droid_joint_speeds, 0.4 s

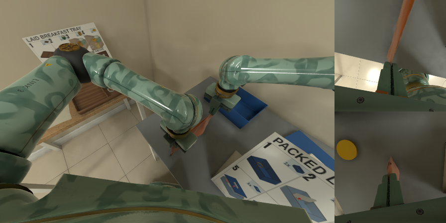R joints 105 37 -108 109 117 -90 -41, 452 -157 149, 1 -1 -100, -66 -75 0, 2. L joints 95 10 -99 123 113 -99 103, 291 -6 140, 0 -1 -100, -66 -75 1, 2. Torso joints 325. Base. Head 7 54. Camera 143 9 551, 58 7 -81, 12 -99 0

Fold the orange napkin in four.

[0.00, -0.04, 0.01, -0.05, 0.02, -0.01, -0.01, 1.00, 0.02, 0.03, 0.06, 0.01, 0.07, -0.05, 0.01, 0.96, 0.001, 0.000, 0.000, 0.000, 0.00, 0.00]
